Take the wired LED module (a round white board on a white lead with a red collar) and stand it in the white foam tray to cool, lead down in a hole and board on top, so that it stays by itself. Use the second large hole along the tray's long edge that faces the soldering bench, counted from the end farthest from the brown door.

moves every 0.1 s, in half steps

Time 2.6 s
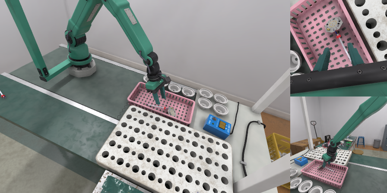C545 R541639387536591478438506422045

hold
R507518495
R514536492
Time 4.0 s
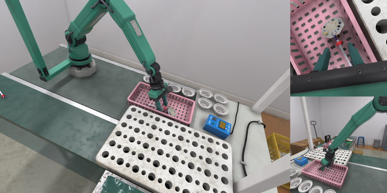C545 R546650385537590478438506422045

R500500500500500500460
R500500500500500500468
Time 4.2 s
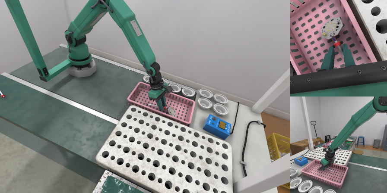C545 R546650385537590478438506422011

hold
hold
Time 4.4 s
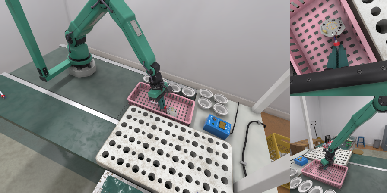C545 R546649385537590478438506422003

R498496500
R498476500
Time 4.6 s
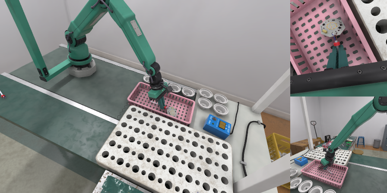C545 R546649385537590478438506422003

R498448498498500498500
R499420494493500491500
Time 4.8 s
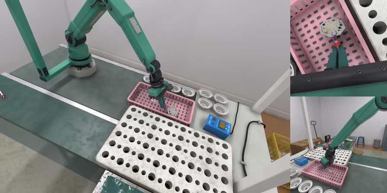C545 R546645385537590478438506422003

R498404487491502484500
R495402481486504477500
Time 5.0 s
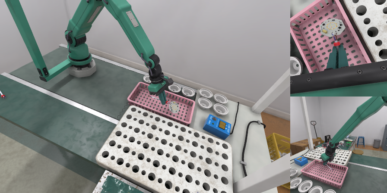C545 R545637384541588475438507422003

R494414479484504473500
R495442483487504480500
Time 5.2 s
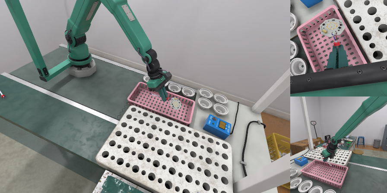C545 R545630382548583470438508422003

R498470489492502488500
hold
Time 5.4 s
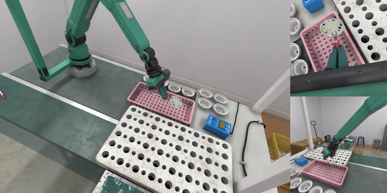C545 R545628381550581469438508422003

hold
hold
R488490478495508491500
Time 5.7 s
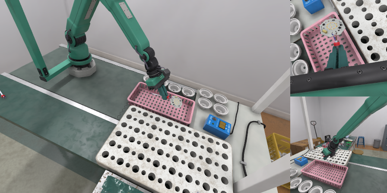C545 R545627381550581468438508422003

R474480453493516483500
R460472428490524474500
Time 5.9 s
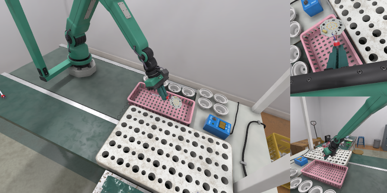C545 R543626378552578466436509424003

R450468412487528471500
R442470401485530469500
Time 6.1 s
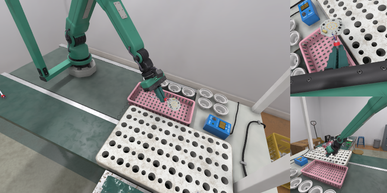C545 R540624372555573459431513429003

R437470394485530469500
R432472387483532469500
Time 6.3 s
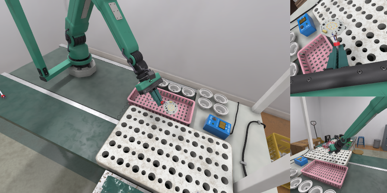C545 R535621363558566452426516434003

R429474382483532469500
R426476379483532471500
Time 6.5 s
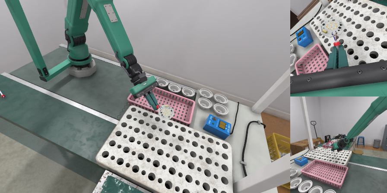C545 R530619354559558443422520440003

R424478379483530471500
R422480379482530473500
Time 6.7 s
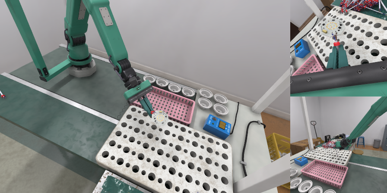C545 R524617344558550436419524446003

R422482379480530472500
R420484376480528474500
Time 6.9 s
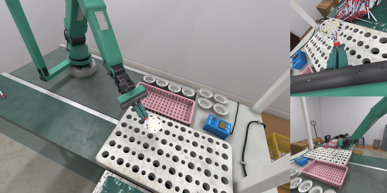C545 R518616335556542429417528452003

R420488378480528474500
R420492378480526476500
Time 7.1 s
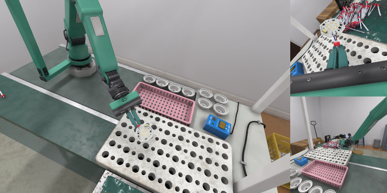C545 R511614325553534422416531457003

R421498381480524476500
R421504383479524478500
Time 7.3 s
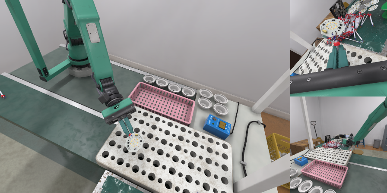C545 R505614315549526417415535461003

R424510389479522478500
R433524405483518483500
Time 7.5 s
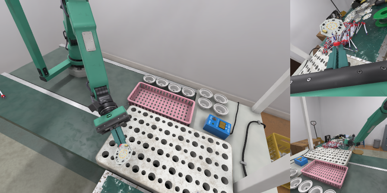C545 R499615305545519413415538464003

R448534426486514487500
R467530456491508492500
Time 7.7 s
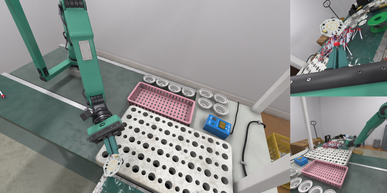C545 R494617298542513410415540466003

R483518479
R493506493
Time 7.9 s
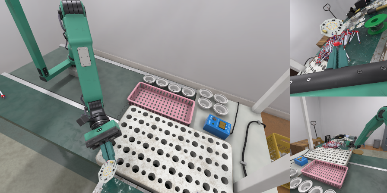C545 R492619296540510409415541467003

hold
hold
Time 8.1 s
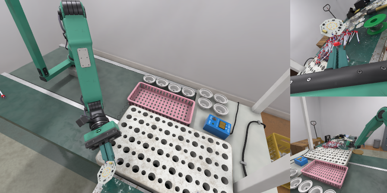C545 R492619296540510409415541467003

hold
R503516505
R505530507
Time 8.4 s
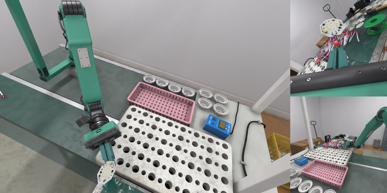C545 R492620296540510409415541467003

R508544512500498500500
R508546512
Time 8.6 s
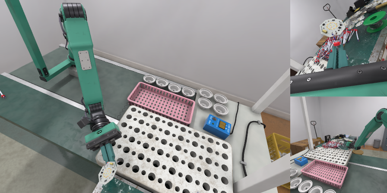C545 R492623297541510409415541467003

R508544512
R506540511500498498500
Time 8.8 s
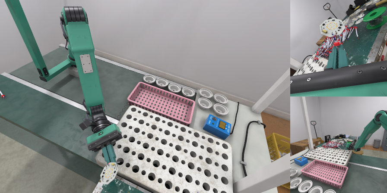C545 R493627298541510409415541466003

R507532509
R505526509
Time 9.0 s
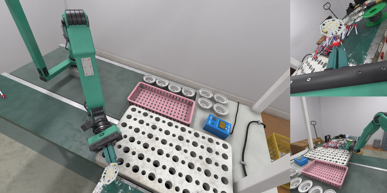C545 R494630298542510410416542466003

hold
R502508502
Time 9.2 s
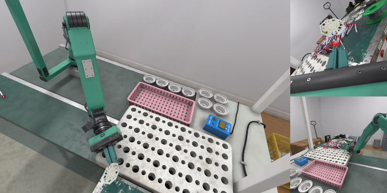C545 R494632299542510410416542466003

hold
hold
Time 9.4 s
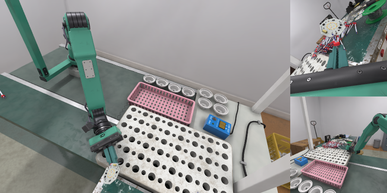C545 R494632299542510410416542466003

hold
R500500500500500500540
R500500500500500500540
